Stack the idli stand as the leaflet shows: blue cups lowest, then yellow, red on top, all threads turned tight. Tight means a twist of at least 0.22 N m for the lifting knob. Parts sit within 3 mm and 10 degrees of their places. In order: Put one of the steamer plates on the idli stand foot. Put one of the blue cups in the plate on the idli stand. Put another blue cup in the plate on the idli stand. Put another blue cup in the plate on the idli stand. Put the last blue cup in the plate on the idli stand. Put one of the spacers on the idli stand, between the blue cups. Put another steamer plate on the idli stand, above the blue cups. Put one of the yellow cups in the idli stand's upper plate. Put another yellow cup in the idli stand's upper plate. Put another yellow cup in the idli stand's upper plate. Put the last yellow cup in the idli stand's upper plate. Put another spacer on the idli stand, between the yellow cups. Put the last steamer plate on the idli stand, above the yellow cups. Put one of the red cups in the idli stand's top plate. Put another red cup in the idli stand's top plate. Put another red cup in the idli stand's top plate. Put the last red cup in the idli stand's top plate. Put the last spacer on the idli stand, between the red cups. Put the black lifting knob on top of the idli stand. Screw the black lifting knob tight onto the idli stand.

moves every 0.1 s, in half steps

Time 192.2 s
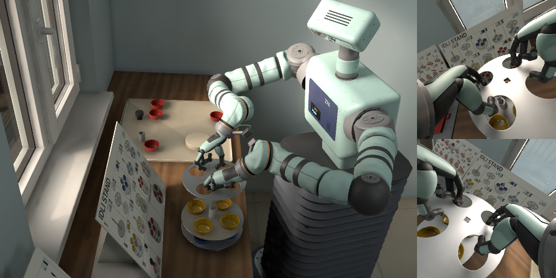C536 R512723519508594467404498473017t513518591i514558592m505537553e520702612 L517723499489594533596502527018t513482591i514442592m505463553e598668440

R502526455 L502526455
R501530482t501505498i500496499m500501499 L501530479
R499520499t501505499 L500518492t501495499i501504499m500500499
Rt501504501i500497502m500499509 Li500503500
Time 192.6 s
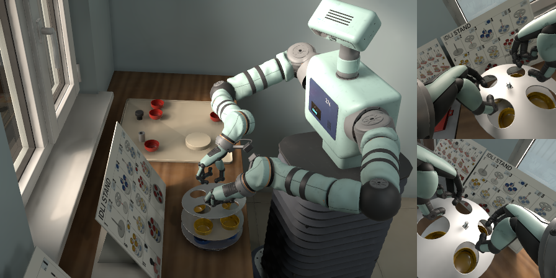C536 R512729512507594466404498473009t514523589i515551590m505538553e522704606 L517729491489594533596502527012t513480590i515447590m505463553e602670439

R500498503t501503501i500497502 Lt501496501i500502502m500501509
Rt500503501i500497502 Lt501497501i500503502
Rt500504500i500495500 Lt500496501i500503502
Rt500504500i501495500 Lt500496500i500505500
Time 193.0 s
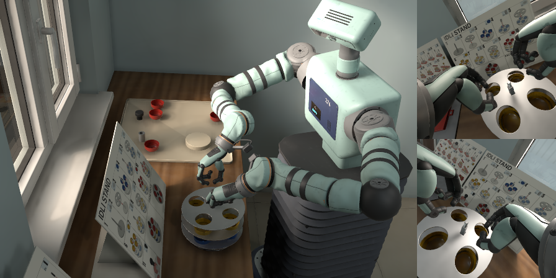C536 R512729512507594466404498473003t514526591i515548592m505536562e522705606 L518729491489594533596502528005t515475591i515451592m505464561e602670439

Ri501495499 Lt500496500i500505500
Rt500504500i500496499 Lt500497500i501505500
Rt500504500 Lt500497500i500505500
Rt500504500 Lt500496500i500503499
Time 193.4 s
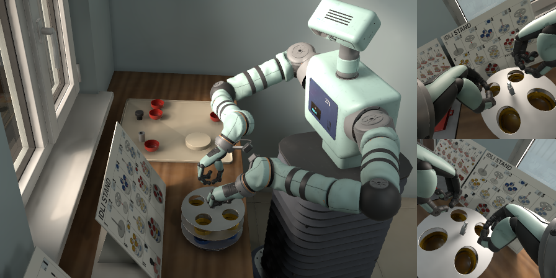C536 R512729512507594466404498473000t514530591i516543591m505536562e522705606 L517729491489594533596502528000t515471591i516455592m505464562e602670439

Rt500504500i500499500 Lt500496500i500502499
Rt500504500 Lt500495500
Rt500505500 Lt500495500
Rt500502501i500502503m500500502 Lt500495500
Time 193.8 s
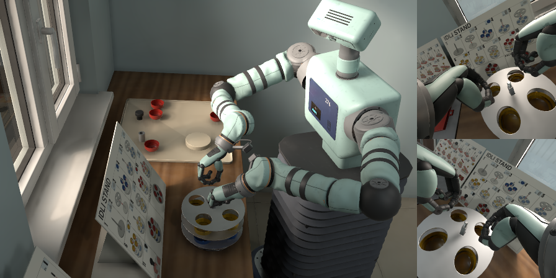C536 R512729512507594466404498473000t514533591i516543592m505536562e522705606 L517729491489594533596502528000t514467591i516457592m505464562e602670439

Rt500493508i498513511m500500511 Lt501498498i501503498
Rt499475514i498529514m498512531 Lt501496497i501506497m500500498
Rt498462512i499538510m497539540 Lm500500497
Rt498466506i503533502m498551532
